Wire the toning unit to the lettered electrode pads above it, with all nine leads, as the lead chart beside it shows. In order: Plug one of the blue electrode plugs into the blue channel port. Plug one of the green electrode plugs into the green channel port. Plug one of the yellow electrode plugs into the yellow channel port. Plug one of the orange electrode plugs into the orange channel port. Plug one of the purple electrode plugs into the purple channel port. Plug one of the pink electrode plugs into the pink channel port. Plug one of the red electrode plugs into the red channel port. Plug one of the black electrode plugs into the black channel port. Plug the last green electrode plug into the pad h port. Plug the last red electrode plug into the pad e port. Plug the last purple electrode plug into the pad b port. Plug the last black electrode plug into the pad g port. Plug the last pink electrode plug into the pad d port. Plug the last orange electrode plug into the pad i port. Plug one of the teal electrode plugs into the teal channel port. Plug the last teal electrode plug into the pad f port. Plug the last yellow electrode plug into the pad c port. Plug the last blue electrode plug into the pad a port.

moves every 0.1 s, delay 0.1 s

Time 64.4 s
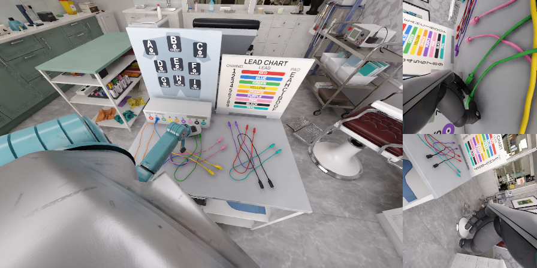C550 R626607242542591494514500599024t515527624i521566625m504566625e610541152 L486652377475585546412500452008t517469606i518436608m506457574e441612283 E543550

Lt500499500i500505500
Lt500499500i500505500
Lt500498500i500505500
Lt501500500i500501500
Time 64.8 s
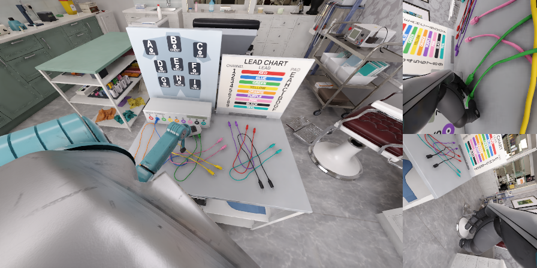C550 R626607242542591494514500599024t515527624i521566625m504566625e610541152 L486652377475585546412500452004t517468606i518441608m506457574e441612283 E543550

Lt501494497i501505497m500500499
Lt502487493i503512493m500500497
Lt502482489i503517489
Lt502483490m500500497
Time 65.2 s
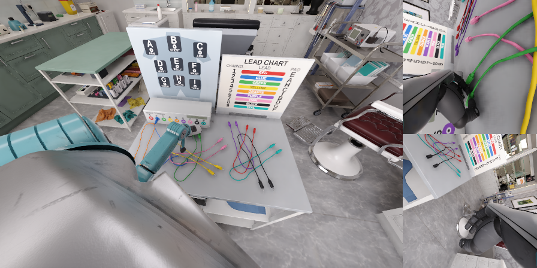C550 R626606242542591494514500599024t515527624i521566625m504566625e610541152 L486651377475585547412500452001t518466605i522442607m506457572e441612283 E543550

Lt503482491i500517489m500500497
Lm500500497
Li502518489m500500497
Lt503482490m500500497
